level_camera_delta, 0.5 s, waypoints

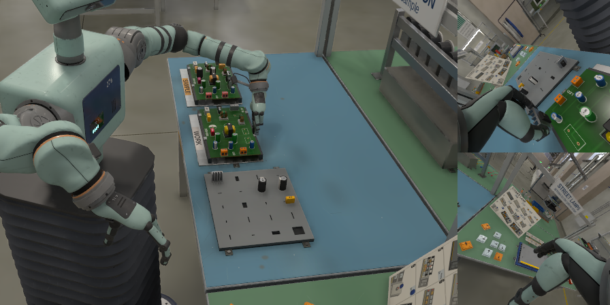R -122 618 562, 0 100 0, 96 0 -27, 81, tips 13 -10 103, 18 89 104, 3 90 105. L 129 943 1412, 0 100 0, -17 0 99, 19, tips 13 -17 105, 12 -60 106, 6 -37 55. Base. Camera 1040, 2 60 80, 100 -4 0

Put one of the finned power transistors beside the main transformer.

R500500499499500500500 L474532582500500500485t500493499i500507499m500500500 B500500500
